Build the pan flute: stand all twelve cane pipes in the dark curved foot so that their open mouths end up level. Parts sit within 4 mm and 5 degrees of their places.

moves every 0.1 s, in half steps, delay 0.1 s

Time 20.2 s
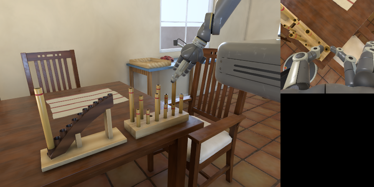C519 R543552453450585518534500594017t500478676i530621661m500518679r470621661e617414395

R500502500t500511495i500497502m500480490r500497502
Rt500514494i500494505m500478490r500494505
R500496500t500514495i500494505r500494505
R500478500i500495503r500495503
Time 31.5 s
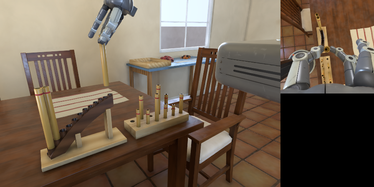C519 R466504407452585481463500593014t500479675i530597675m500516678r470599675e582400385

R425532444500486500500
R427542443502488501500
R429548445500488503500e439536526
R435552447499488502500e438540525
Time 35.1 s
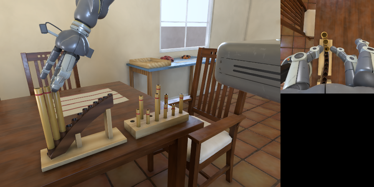C519 R434535383454585475452499587025t500473675i530597675m500522678r470600674e547419395

R560492537500516500500t500495500i500520488r500515490
R577502550500518500500i500517488r500513490
R585510554498518499500i500511491r500512490
R587512555498518499500i500507494r500509492
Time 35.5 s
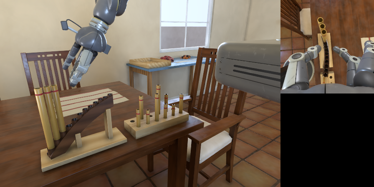C519 R450535393451585482464499593038t500468675i530621660m500529678r470619662e559413395

R585516554500518500500i500504497r500506495
R585516554500518500500r500503498
R587516555498520499500
R585514554498520499500
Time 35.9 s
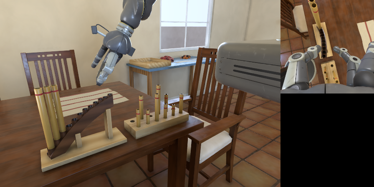C519 R467538404449585488476499597038t500468675i530625657m500529678r470625656e570411397

R585514554500520500500
R587514555500520500500
R587514555500520500500
R585514554501520498500
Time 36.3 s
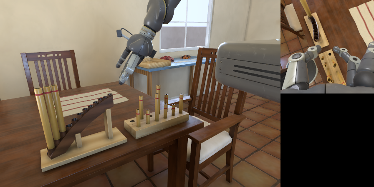C519 R486541416447585496492500600038t500468675i530625657m500530678r470625657e584410398

R584514555501518498500
R584512555498518499500
R584512555498516499500
R580512550500514500500e561514500
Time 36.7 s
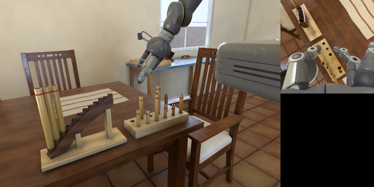C519 R505544429447585503506500600038t500468675i530625657m500530678r470625657e598411398

R568512543500514500500e554514499
R557512537500512500500
R542514528
R528514519501502498500
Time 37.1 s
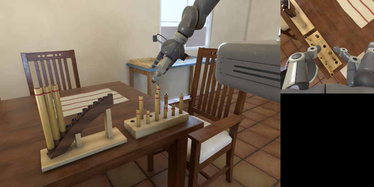C519 R520547439448585508515500599038t500468675i530625657m500530678r470625657e612415398

R517512514501502498500
R511510506
R506506502
hold
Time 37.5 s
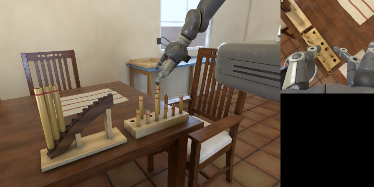C519 R523549441448585509516500599038t500468675i530625657m500530678r470625657e613416398

hold
hold
R498514499t500504500m500495500
R497528500
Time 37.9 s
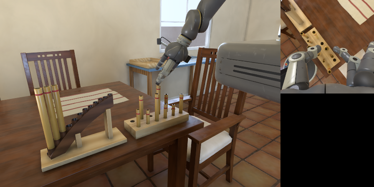C519 R523550441448585509516499599038t500468675i530625657m500529678r470625657e613416399

R497536500m500495500
R500536500t500504500m500495500
R500528500t500504500m500495500
R500520500m500495500
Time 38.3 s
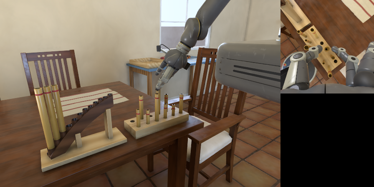C519 R523558441448585509516500599027t500473675i530625657m500523678r470625657e612421403

R500512500t500504501m500495500
Rt500504501m500495500
Rt500504500m500495500
Rt500505500m500495500
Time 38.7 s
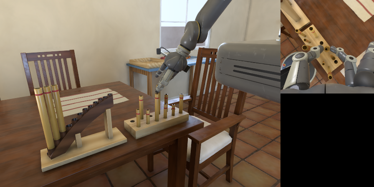C519 R523560441448585509516500599017t500477676i530625657m500517679r470625657e611423405

Rt500505498i500499501m500492497r500498501
Rt500510496i500495504m500484493r500495504
R500496500t500514494i500492507m500478489r500493506
R500476500i500493506r500492506
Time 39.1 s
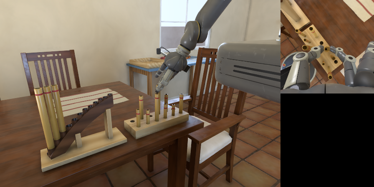C519 R523559441448585509516500599013t500479676i530620661m500516678r470620660e611422405

R501452498t500514494i500492506m500478490r500492506
R498424496500496500500t500514495i500491506r500492506
R492404491500492500500i500493505r500492505
R482400478498490499500i500492505r500492505
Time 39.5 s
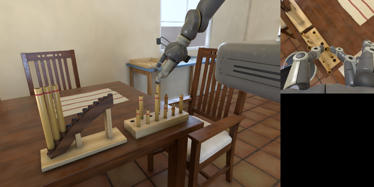C519 R522544440448585508514499599013t500479675i530610668m500516678r470610668e613412395

R469404465497488500500i500492505r500492505
R456412458499484502500r500492505
R449420452499484502500i500495503r500492504
R439428448499484502500
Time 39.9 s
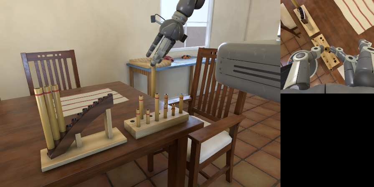C519 R515526432448585503505499600013t500479675i530603673m500516678r470602673e611404385

R431436446500482500500i500497501r500495502
R425444447500482500500e473484486
R419452447499482502500e471492498
R415462449499480502500i500496501r500498501
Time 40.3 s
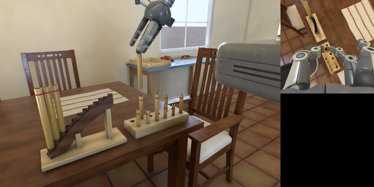C519 R499512420448586497492499600013t500479675i530599674m500516678r470596675e605398378

R410472450499480502500
R405482449499480502500i500496502
R406490452499480502500
R404498453500480500500
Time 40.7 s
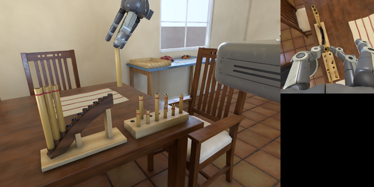C519 R479507408449585488476500597013t500479675i530595676m500516678r470595676e594398381

R404508453502482501500
R406520452502482501500
R410530453500482503500
R416540455499484502500e428544537
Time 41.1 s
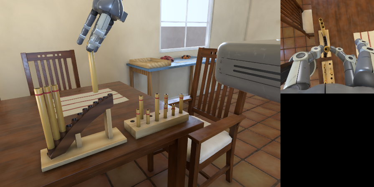C519 R457509397452585480462500592013t500479675i530595676m500516678r470595676e577403388

R423548455500484500500e427546532
R437552461502488501500e436542524
R453550469502492501500e448536518
R472542481e463526512
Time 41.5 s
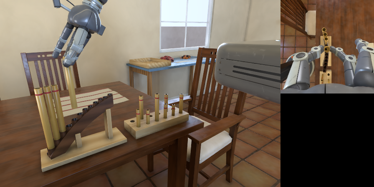C519 R442521387455586475452500588013t500479675i530595676m500516678r470595676e561413395

R485534491500498503500e477516507
R491524495e486512505
R495516496e492508504
R500508500e497502500
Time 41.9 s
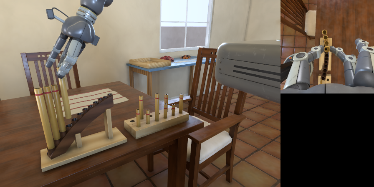C519 R438527385454585474450500587013t500479675i530595676m500516678r470595676e554417397

R502502501
hold
hold
R497504500
R493508502
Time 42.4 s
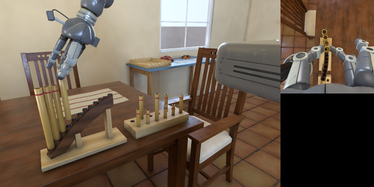C519 R438528385454585474450499587013t500479675i530595676m500516678r470595676e554418397

R494508501
R497510500
R503518500
R503524500
